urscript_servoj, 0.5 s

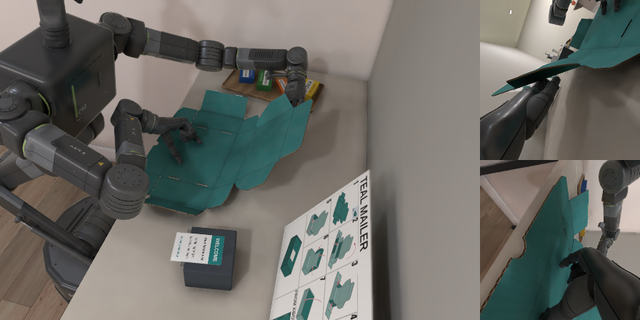R joints 86 11 -104 133 12 -88 33, 369 70 816, 71 -14 -68, 21 98 1, 59, tips 18 -6 125, 18 94 127, 6 44 75, -10 40 66, -22 39 59. L joints 69 36 -32 48 110 -85 -107, 647 263 848, 41 -42 -81, 18 91 -38, 27, tips 55 -104 74, 26 -143 97, 4 -148 108, -18 -145 98, -40 -123 85. Torso joints 189. Base. Camera 775 -734 1674, -20 67 -71, 94 33 4
servoj([1.5065, 0.1960, -1.8198, 2.3236, 0.2131, -1.5360, 0.5729]) # right
rq_move(97) # right
set_thumb([0.018, -0.006, 0.125]) # right
set_index([0.018, 0.094, 0.127]) # right
set_middle([0.006, 0.044, 0.075]) # right
set_ring([-0.010, 0.040, 0.066]) # right
set_little([-0.022, 0.039, 0.059]) # right
servoj([1.1998, 0.6196, -0.5581, 0.8420, 1.9142, -1.4760, -1.8616]) # left
rq_move(184) # left
set_thumb([0.055, -0.104, 0.074]) # left
set_index([0.026, -0.143, 0.097]) # left
set_middle([0.004, -0.148, 0.108]) # left
set_ring([-0.018, -0.145, 0.098]) # left
set_little([-0.040, -0.123, 0.085]) # left
set_torso([0.189])
set_base([0.000, 0.000, 0.0000])

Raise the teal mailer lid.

servoj([1.4933, 0.2104, -1.8350, 2.3140, 0.1848, -1.5089, 0.5838]) # right
rq_move(138) # right
set_thumb([0.026, 0.006, 0.127]) # right
set_index([0.016, 0.093, 0.127]) # right
set_little([-0.021, 0.039, 0.059]) # right
servoj([1.1804, 0.7206, -0.5329, 1.1329, 1.9975, -1.6020, -1.9418]) # left
rq_move(179) # left
set_thumb([0.055, -0.104, 0.075]) # left
set_index([0.029, -0.144, 0.096]) # left
set_middle([0.004, -0.153, 0.102]) # left
set_base([0.000, 0.000, -0.0001])
